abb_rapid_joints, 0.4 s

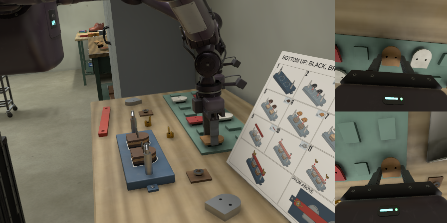R joints 93 4 -122 75 -60 10 -19, 505 -12 30, 0 -1 -100, 3 -100 1, 53. L joints 92 27 -125 64 -59 16 -48, 591 249 30, 0 -1 -100, 3 -100 1, 53. Torso joints 799. Base. Camera 275 -854 398, 13 94 -31, 99 -16 -7
T_ROB_R: MoveAbsJ [92.6,4.3,-121.6,75.2,-60.1,9.6,-18.7], vmax, fine, tool0;
T_ROB_R: g_MoveTo 52.8;
T_ROB_L: MoveAbsJ [92.1,27.1,-125.1,63.6,-58.8,16.0,-47.9], vmax, fine, tool0;
T_ROB_L: g_MoveTo 52.8;
Set_torso [798.5];
Set_base [0.0,0.0,0.0];

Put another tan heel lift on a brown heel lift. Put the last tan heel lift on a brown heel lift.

T_ROB_R: MoveAbsJ [94.8,6.5,-120.4,78.9,-61.5,9.7,-18.0], vmax, fine, tool0;
T_ROB_R: g_MoveTo 43.0;
T_ROB_L: MoveAbsJ [94.1,28.5,-124.4,67.0,-60.3,15.3,-46.8], vmax, fine, tool0;
T_ROB_L: g_MoveTo 43.1;
Set_base [0.2,0.1,0.0];
